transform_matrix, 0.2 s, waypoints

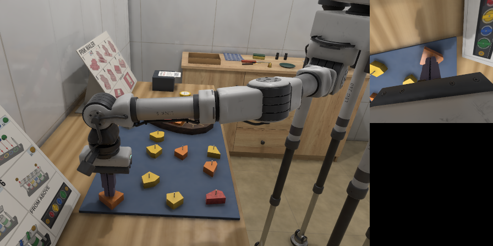R 914 29 44, 0 -1 -100, 92 -38 0, 1. Base. Camera 967 584 531, -36 -80 -47, -92 39 5
matrix: 0.381 0.924 -0.001 0.914 0.924 -0.381 -0.007 0.029 -0.007 0.001 -1.000 0.044; gripper: 0.001
base: 0.000 0.000 0.000

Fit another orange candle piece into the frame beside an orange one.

matrix: 0.381 0.925 -0.001 0.914 0.924 -0.381 -0.007 0.029 -0.007 0.001 -1.000 0.052; gripper: 0.000
